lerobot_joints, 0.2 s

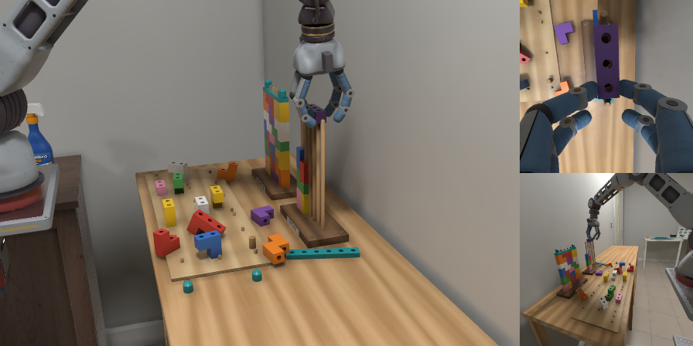R joints 23 38 71 10 69 -26, 893 -223 1107, 10 14 -99, 100 -2 9, 17, tips 18 -14 146, 18 19 148, -18 26 147, -18 -26 147. Torso joints 453. Camera 498 -1220 1386, 24 91 -35, 96 -27 -4
{"j1.pos": 23.1, "j2.pos": 38.1, "j3.pos": 71.5, "j4.pos": 10.4, "j5.pos": 68.9, "j6.pos": -25.8, "grip.pos": 14, "thumb_x.pos": 18.4, "thumb_y.pos": -14.3, "thumb_z.pos": 145.8, "index_x.pos": 18.4, "index_y.pos": 19.1, "index_z.pos": 148.3, "middle_x.pos": -18.4, "middle_y.pos": 25.5, "middle_z.pos": 146.8, "ring_x.pos": -18.4, "ring_y.pos": -25.8, "ring_z.pos": 146.9, "t1.pos": 452.8}

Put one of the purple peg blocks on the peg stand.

{"j1.pos": 23.1, "j2.pos": 40.0, "j3.pos": 74.7, "j4.pos": 10.9, "j5.pos": 63.8, "j6.pos": -26.8, "grip.pos": 2, "thumb_x.pos": 18.4, "thumb_y.pos": -2.2, "thumb_z.pos": 140.7, "index_x.pos": 18.4, "index_y.pos": 1.9, "index_z.pos": 142.2, "middle_x.pos": -18.4, "middle_y.pos": 25.8, "middle_z.pos": 147.1, "ring_x.pos": -18.4, "ring_y.pos": -26.0, "ring_z.pos": 147.1, "t1.pos": 452.7}
